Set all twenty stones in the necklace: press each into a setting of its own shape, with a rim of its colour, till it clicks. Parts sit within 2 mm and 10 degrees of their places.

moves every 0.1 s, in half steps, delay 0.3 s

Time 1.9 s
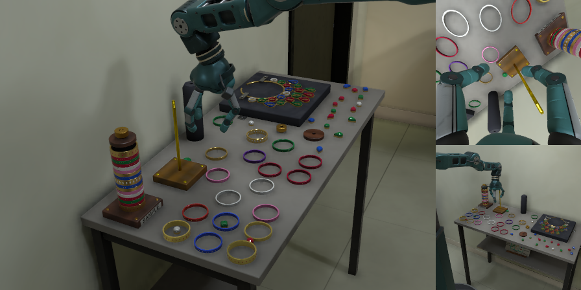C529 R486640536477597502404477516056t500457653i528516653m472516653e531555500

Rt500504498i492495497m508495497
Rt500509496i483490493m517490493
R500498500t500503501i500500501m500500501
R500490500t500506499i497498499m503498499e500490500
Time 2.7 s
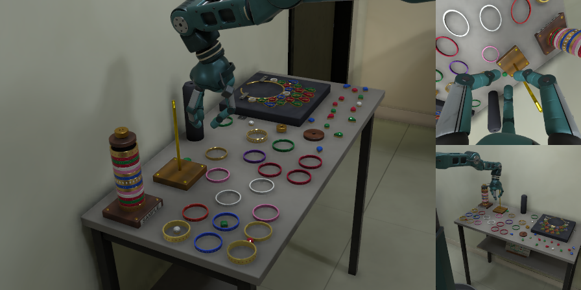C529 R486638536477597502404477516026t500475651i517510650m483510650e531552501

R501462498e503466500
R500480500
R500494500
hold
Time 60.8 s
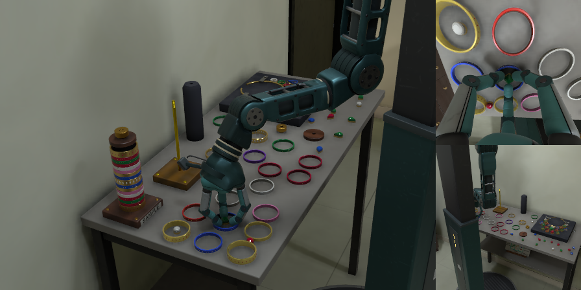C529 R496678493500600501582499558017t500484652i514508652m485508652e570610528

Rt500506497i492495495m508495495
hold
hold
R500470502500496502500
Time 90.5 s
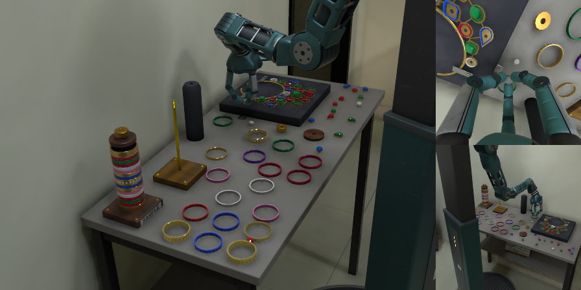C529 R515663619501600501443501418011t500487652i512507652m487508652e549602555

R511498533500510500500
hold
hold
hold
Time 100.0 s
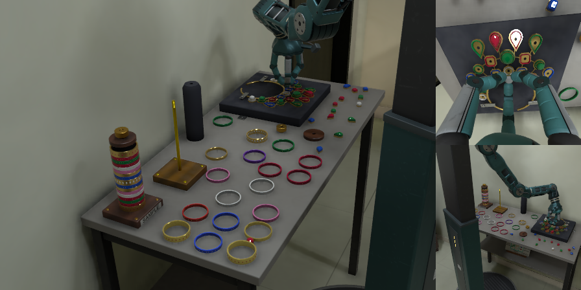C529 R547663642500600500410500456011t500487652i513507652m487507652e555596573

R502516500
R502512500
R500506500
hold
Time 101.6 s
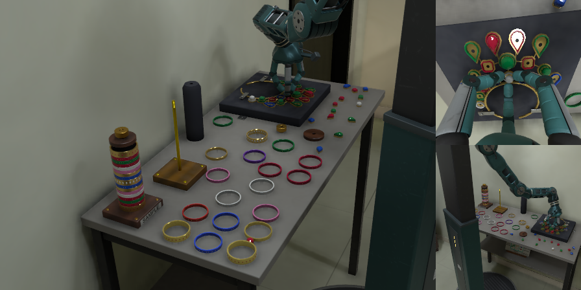C529 R547669642500600500410500457019t500483652i516509652m485509652e555595575

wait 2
R500490500t500504500i495497500m504498500
R498482498
R498486498t500505500i495497500m504498500
R498496498t500504500i495497500m504497500
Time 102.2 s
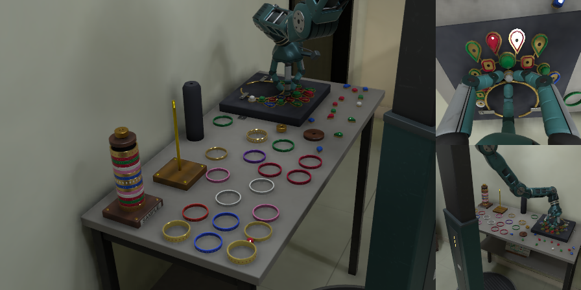C529 R547668642500600500410500457020t500482652i516509653m484509652e555595574

Rt500504500i495497500m504497500
Rt500505500i495497500m505497500
Rt500505500i495497499m505497500
R500504500t500505500m505497500
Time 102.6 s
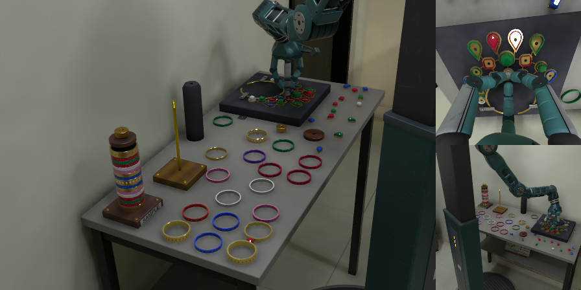C529 R547666641500600500410500457008t500488652i510506653m489507653e555595574

R502512498t500501500m502499499
R501520496t500504498i493496497m506497497
R501524494t500507496i489494494m509495494
R503530491m509495495
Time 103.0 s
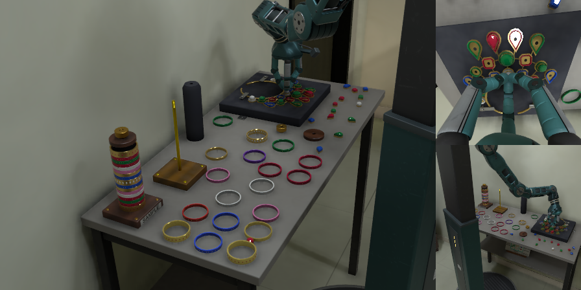C529 R546666641500600500410500457000t500492653i507504653m492504654e555595574

R502534490
R502538490
R504538489
hold
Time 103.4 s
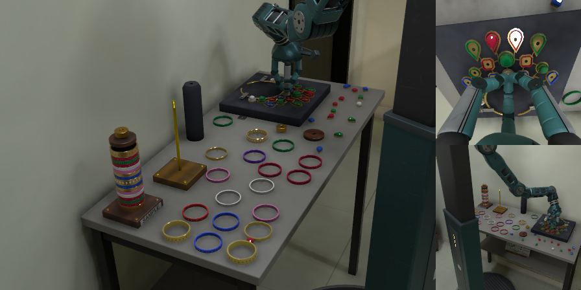C529 R546667641500600502410501457000t500492652i507504654m492504653e554595574

hold
R501508496t500504498i491495495m507496496
R504482499t500495500i501501498m498501499
R519470489496502499500t500485500i512507499m489506499
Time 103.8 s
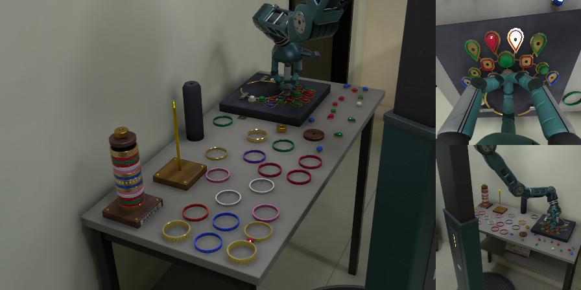C529 R546668641500600503410501457000t500492652i507504654m492504653e555595574

R536468472t500483500i516509499m485509500
R560482446500506500500i514508501
R579492435500508500500
R585500432498510500500
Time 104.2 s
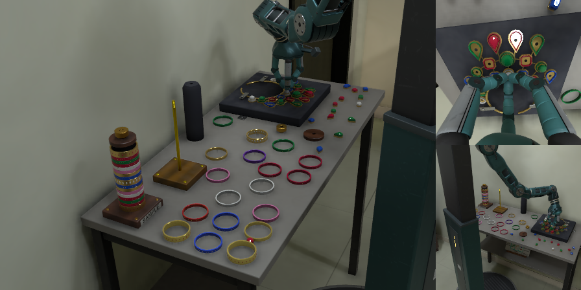C529 R549664640500600500409500458014t500483652i512507652m487507652e557598569

R585502434498512500500
R585502432500514500500
R584502430500514498500
R584506430500518498500
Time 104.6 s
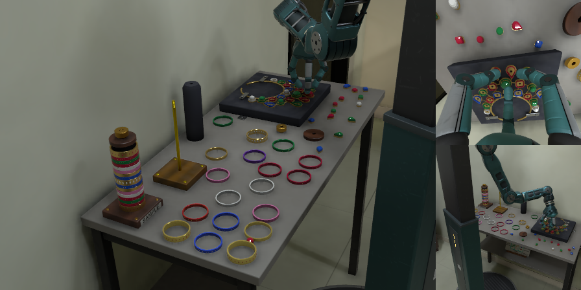C529 R565662627500600500407500463035t500474652i523513653m478513652e567606554

R581514435500518498500
R558532455500512500500
R531542475500506500500
R511530490
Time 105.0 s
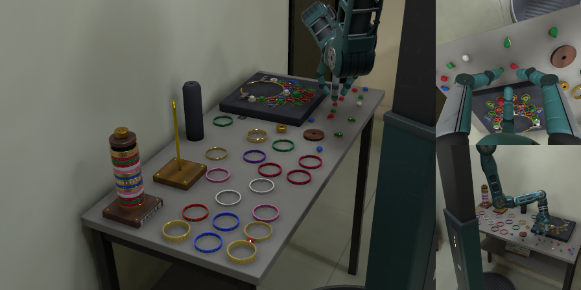C529 R583663612500600500403500475035t500474652i523513653m478513652e572609540

R504512497
R500500500500500498500
hold
hold
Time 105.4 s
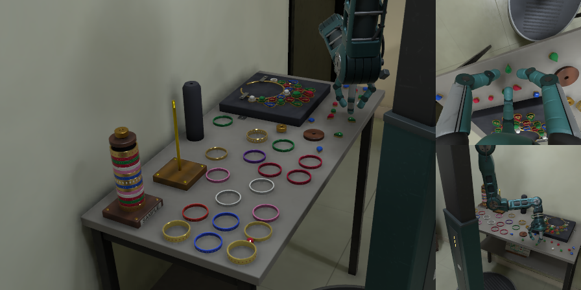C529 R589669607499600500402499479035t500474652i523513653m478513652e573610537

hold
hold
R498518502500498500500t500504500i495497499m504498500
R498536502
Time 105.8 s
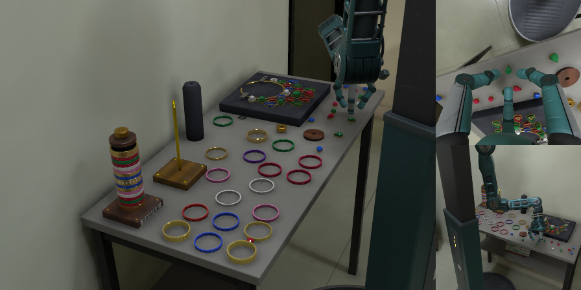C529 R589669607500600500402500479035t500474652i523513653m478513652e573610537

R498540502500498500500t500504500i495497500m504498500
R500532500t500504500i496498500m504498500
R500522500t500504500i496498500m504498500
R500514500t500504500i496497500m504498500
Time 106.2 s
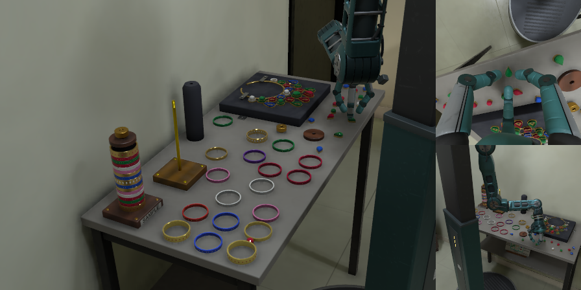C529 R589675607500600500403500478027t500478652i518511652m481511652e573609538

R500508500t500504500i496498500m504498500
Rt500504500i496498500m504498500
Rt500504500i496498500m504498500
Rt500499500i501500500m504497500
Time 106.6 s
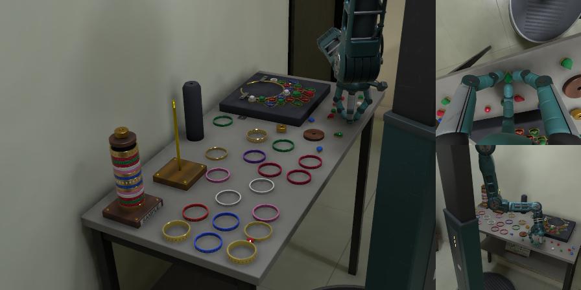C529 R589678607500600500403500477017t500483652i514508652m485509652e573609538

Rt500503499i496498498m504498498
Rt500506497i492495496m507496496
Rt500507496i491495495
Rt500507497
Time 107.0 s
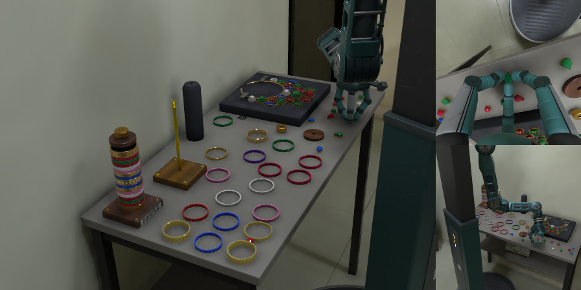C529 R589678607500600500403500477014t500484653i514508653m488507653e573609538

R500498498i492495496
R500478498504504499500
R498456498510512498500
R496448499514534500500
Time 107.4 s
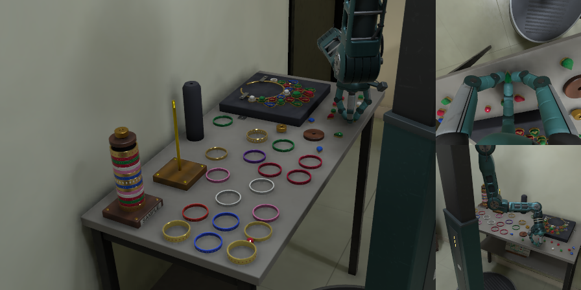C529 R589678607500600500403500477012t500485652i512507652m488507652e573609538

R492450501516558502500
R485456506519576505500
R475462510522586511500
R467472511527586516500
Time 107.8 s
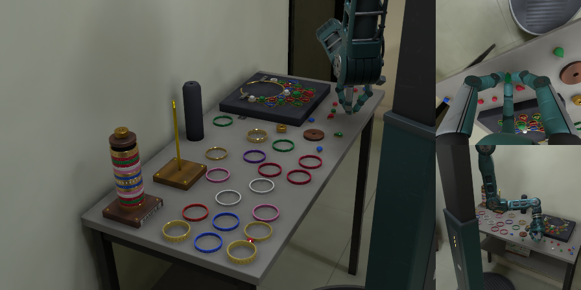C529 R589670607501600508400502495012t500485652i513507652m488507652e572610536

R463480512533582519500
R461486512540580526500
R461490512544578534500
R460494514532576539500
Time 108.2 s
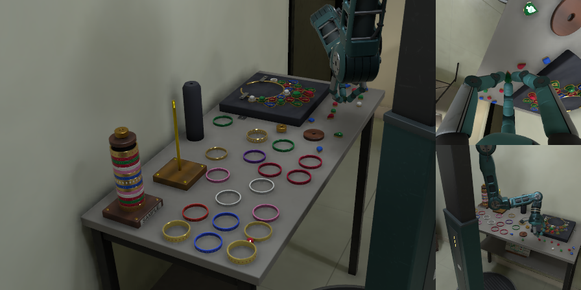C529 R582662610503596529420485558012t500485652i513507652m488507652e572609538

R460498516519576546500
R461500520510572551500i493494496
R460500518506572552500i493494496
R460500518495574549500i493494496
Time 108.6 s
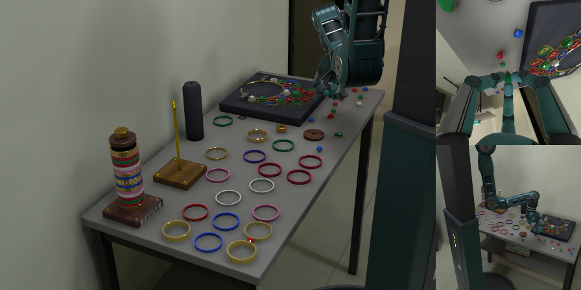C529 R573660613501587550470453583012t500485652i513507652m488507652e572610534

R460500518483574547500i493494496
R461502520471576545500i493494496
R459504521461576538500i493494496
R459506521455572525500i493494496
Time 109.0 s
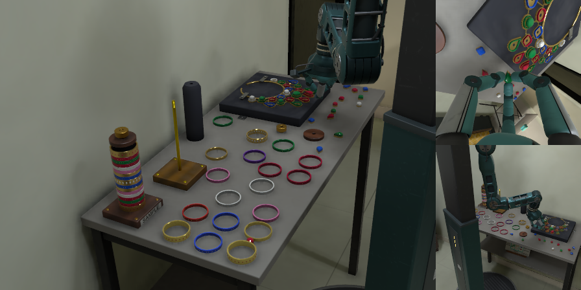C529 R564660617497588548534456583012t500485652i513507652m488507652e573609539

R459506521450566516500i493494496
R466508517450556506500i493494496
R478508512457544499500i493494496
R489506506475524498500i493494496
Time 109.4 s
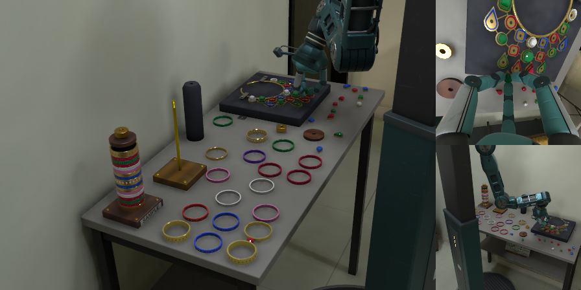C529 R556662621497598520579490560012t500485652i513507652m488507652e572606554

R496502501492508499500i493494496
Ri493494496
Ri493494496
Ri493494496
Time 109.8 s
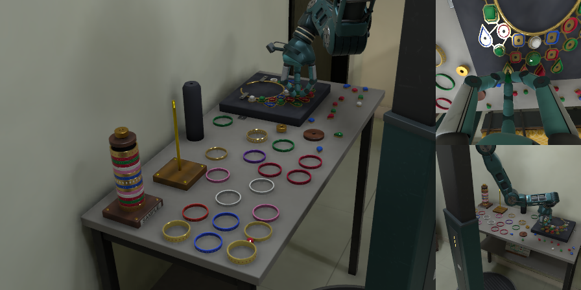C529 R553663622500600500590500544012t500485652i513507652m488507652e571602564

Ri493494496
Ri493494496
Ri493494496
R502502500i493493496
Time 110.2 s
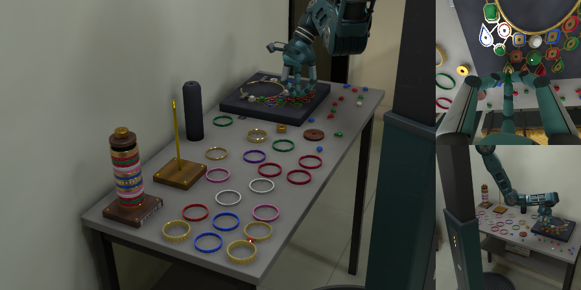C529 R553663622500600500590500544012t500485652i513507652m488507652e571602564

R502512500i493493496
R502524500i493493496
R502526500i494493496
R502522500i494493496
R500516500i494493496
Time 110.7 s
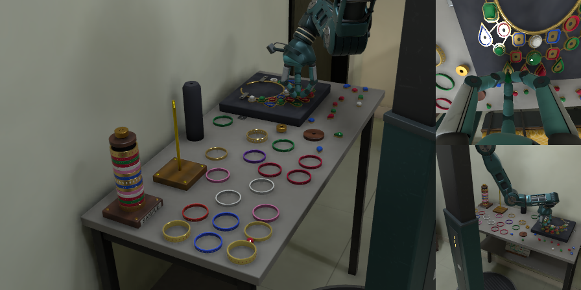C529 R553665622500600500590500544012t500485652i512507652m488507652e571602564

R500512500i494493496
Ri494493496
Ri494493496
Ri494493496m505496497
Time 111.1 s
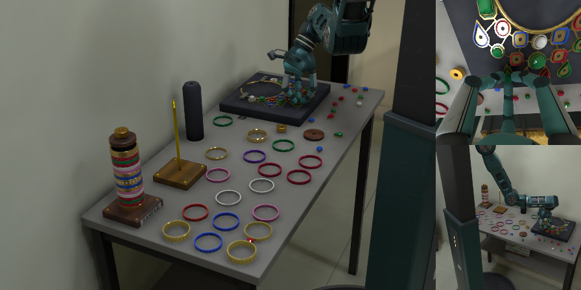C529 R553669622500600500590500544012t500485652i513507652m488507652e571602564

Ri494493496m505496497
Rt500505498i495495497m504497498
Rt500502499i498498499m501499499
R500500500500498500500t500499500i501500500m499500500
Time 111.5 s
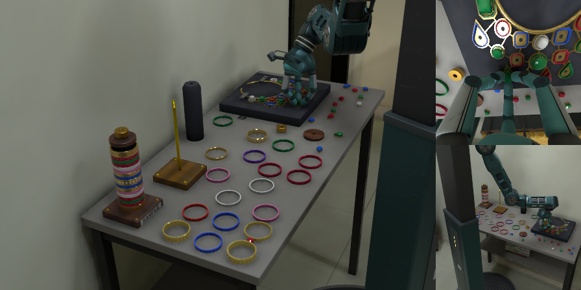C529 R553670622500600500590500544013t500485652i513507652m488507652e571602564

Rt500499500i501501500m499501500
Rt500498500i502501500m498501500
Rt500498500i502501500m498501500
Rt500497500i502501500m498501500
R500494500t500498500i502501500m498501500
R500490500m498501500
R500492500
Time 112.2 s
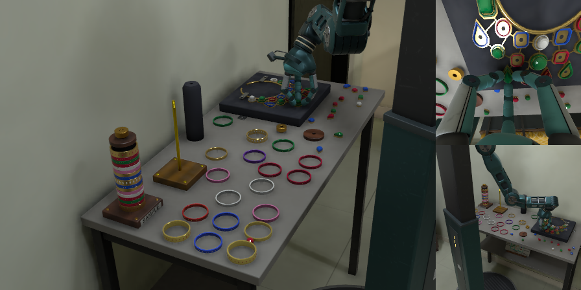C529 R553670622500600500589500545019t500481653i515509652m485509652e571602565

hold
hold
R496490501t500503500i498499500m502499500
R494482503t500505500i496498500m504498500
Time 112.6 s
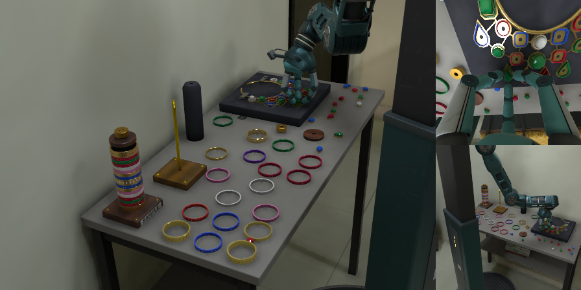C529 R553668622500600500589500545022t500480652i517510652m484510652e571602564

R495486505t500505500
R495496505t500505500i496498500m504498500
Rt500505500i496497500m504498500
Rt500505500i496497500m504498500
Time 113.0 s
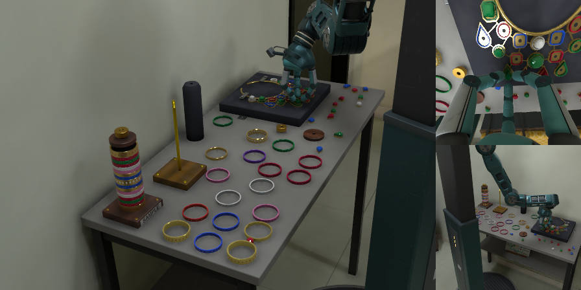C529 R552666622500600500589500545015t500485653i514508652m486508652e571602565

Rt500505500i495497500m504498500
R500504500t500505500i495497500m504498500
R500510498t500505500i495497500m504498500
R499518496m505497500
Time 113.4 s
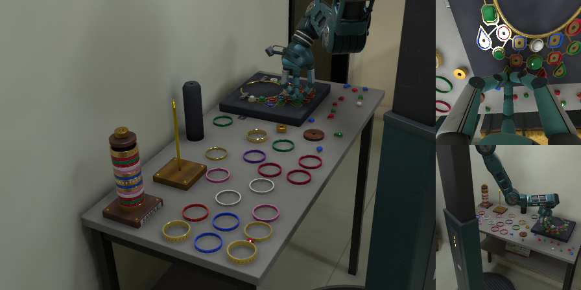C529 R552666623500600500589500545005t500490653i510506653m490506652e571602565

R499522496t500503498i496498497m504498498
R499526496t500506496i492495494m509495495
R497532496
R497534496
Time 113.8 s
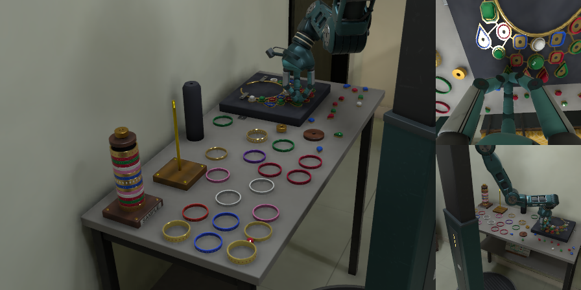C529 R552667622500600500589500545000t500493653i507504654m491505654e571602565

hold
hold
R496512501
R496494503
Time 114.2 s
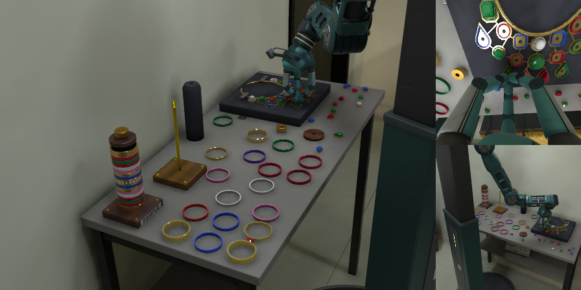C529 R552668622500600501589499545001t500493652i508504653m491505652e571602565

R495492505
R495496507
R496508501m507496496
R499518496t500506497m507496496
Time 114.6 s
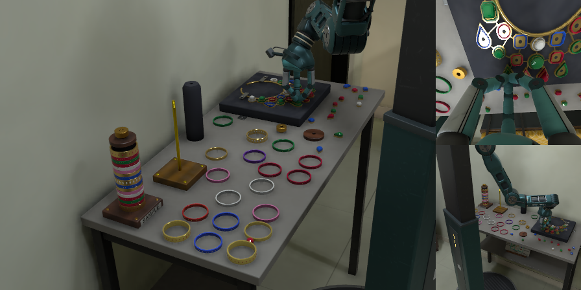C529 R552666623500600499589500545000t500493652i507504652m492505652e571602565

R499526494t500507496i491495494m508495495
R499532494t500508496i489494494m508495496
R499536492t500509495i488493493m509495495
R499538492t500507496i490494494m508496497
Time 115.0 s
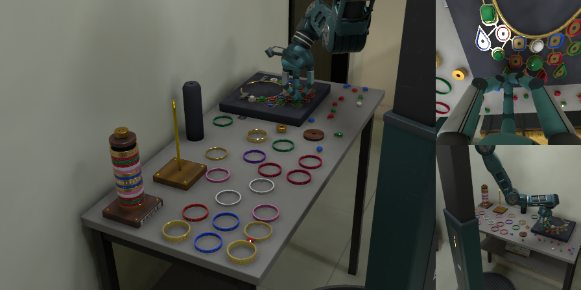C529 R552667623500600501589500545000t500493652i507504652m494504650e571602566

Rt500506498i493496496m505497499
R497536492
hold
hold
R496508499
